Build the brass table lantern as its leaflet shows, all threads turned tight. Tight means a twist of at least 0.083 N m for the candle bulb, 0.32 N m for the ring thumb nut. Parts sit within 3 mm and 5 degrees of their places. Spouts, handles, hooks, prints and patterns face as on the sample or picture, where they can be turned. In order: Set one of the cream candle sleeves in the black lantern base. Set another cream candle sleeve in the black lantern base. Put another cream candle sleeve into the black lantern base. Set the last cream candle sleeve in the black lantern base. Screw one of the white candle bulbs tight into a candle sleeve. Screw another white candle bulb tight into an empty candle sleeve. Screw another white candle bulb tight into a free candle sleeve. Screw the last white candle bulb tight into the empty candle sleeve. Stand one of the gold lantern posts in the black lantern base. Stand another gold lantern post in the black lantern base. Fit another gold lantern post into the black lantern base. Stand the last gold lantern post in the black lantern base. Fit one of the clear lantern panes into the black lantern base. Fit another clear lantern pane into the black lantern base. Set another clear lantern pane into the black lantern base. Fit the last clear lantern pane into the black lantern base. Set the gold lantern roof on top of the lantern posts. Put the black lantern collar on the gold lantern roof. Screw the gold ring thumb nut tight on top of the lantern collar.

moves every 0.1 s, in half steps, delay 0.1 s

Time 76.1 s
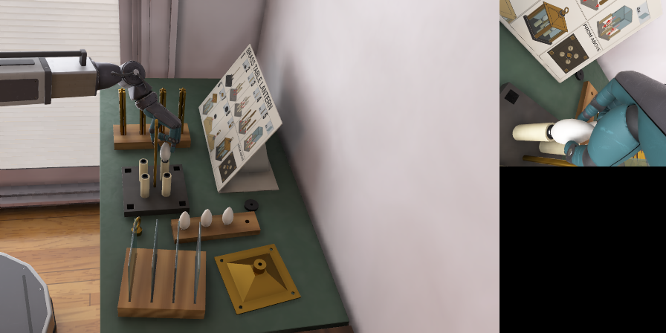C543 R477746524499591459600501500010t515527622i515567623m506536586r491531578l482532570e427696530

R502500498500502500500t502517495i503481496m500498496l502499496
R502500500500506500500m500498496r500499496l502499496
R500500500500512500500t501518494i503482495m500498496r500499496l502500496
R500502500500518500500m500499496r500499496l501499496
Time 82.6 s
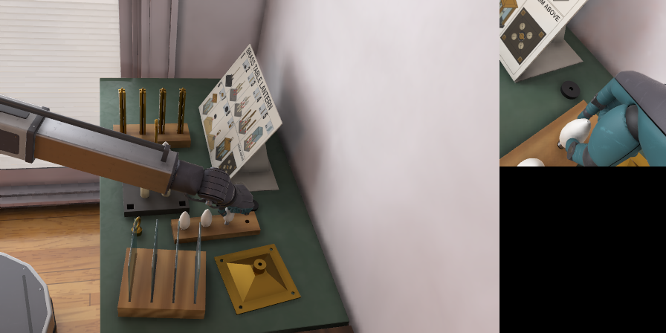C543 R526761486490599513579500561007t515529622i516568623m507534582r492530574l483531565e486706462

R452440525498500500500m500499496r500499496l501499496
R430436536m500499496r500499496l501500496
R417434542500496502500m500499496r500499496
R410440547500492502500m500499496r500499496l500500498
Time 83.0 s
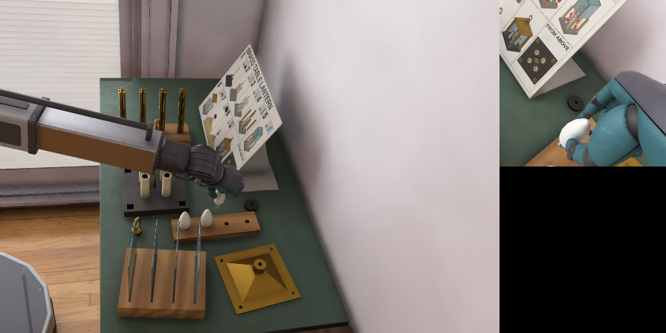C543 R514747492490599511579501561006t515529622i516568623m507532577r492529569l484530559e472694469

R405448550502482500500m500499496r500500496l500500498
R405456550502474500500
R412470547502474500500m500500497r500500497
R421488540502476502500
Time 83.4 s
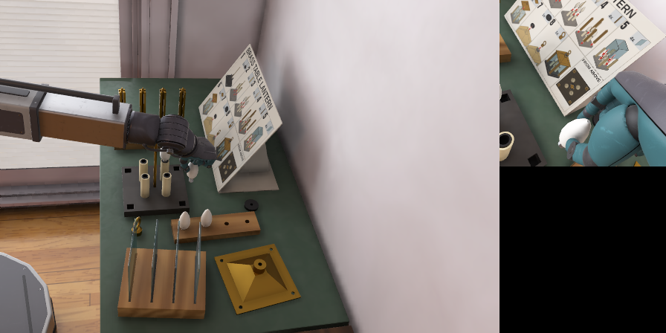C543 R493736503489599510569500572005t515529622i516568623m507531573r492528566l484531557e454686476

R441506531502482502500
R460520522502490502500m500501498r500501498
R478530513500494502500
R491530505
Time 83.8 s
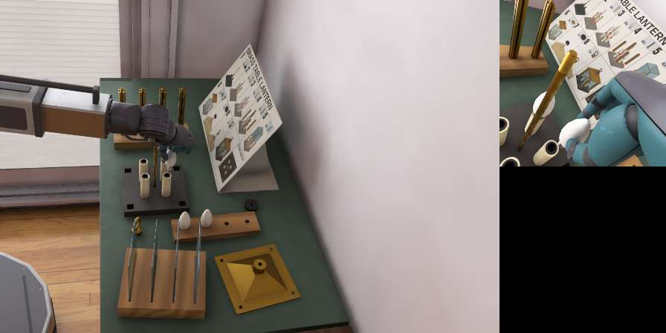C543 R480738509488599510561500579006t515529622i516568623m507532570r492528565l483531556e447689479

R500518502
R502506500
hold
hold
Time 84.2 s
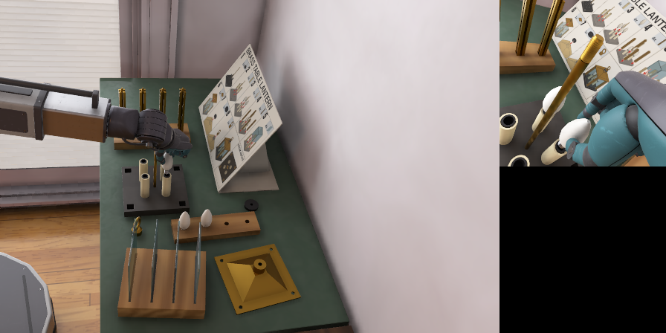C543 R480742509487599509560500580006t515529622i516568623m507532569r492529565l483531556e447690480

hold
R502502500
R504504499
R504504499
R502504500
R502504500
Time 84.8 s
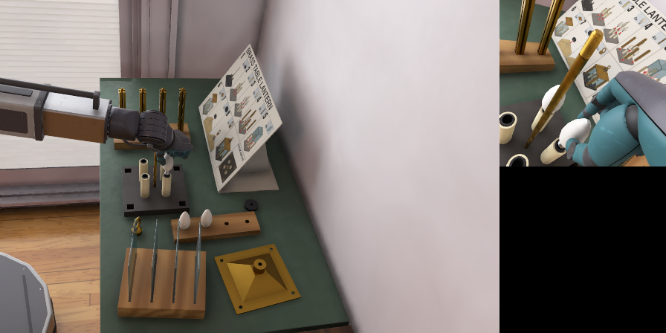C543 R480742509487599509560500580006t515529622i516568623m507532569r492529565l483531556e448691479

R502504498
R502506498
R502508500
R502508500
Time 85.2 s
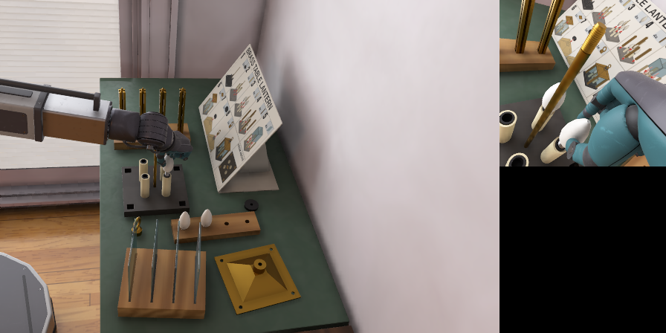C543 R480744509487599509560500580006t515529622i516568623m507532569r492529565l483531556e448692479

R502506500
R502504500
hold
R502500500
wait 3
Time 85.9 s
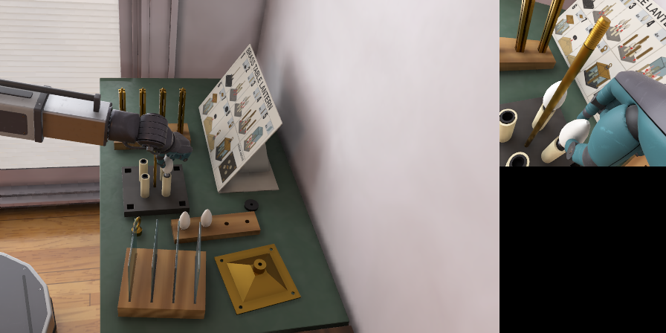C543 R480744509487599509560500580006t516528622i516567623m507532569r492529565l483531556e448693479

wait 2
R502502500500512500500
R500504500502526498500t502512496i501491498
R500504500500544498500
R500504500500562500500
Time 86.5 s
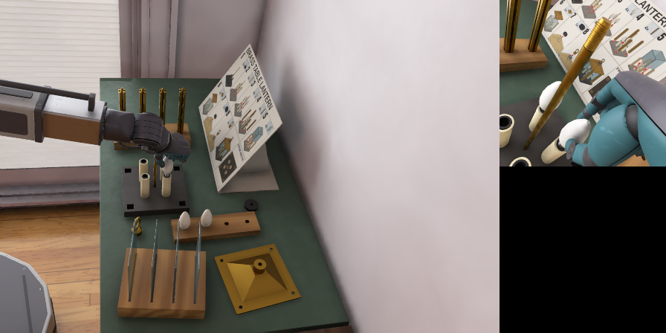C543 R480744509490599512575500567006t516528622i516567622m507532569r492529564l483531556e442693481

R500504500500574500500
R500504502498578500500
R500502502498576500500
R500502502500568500500
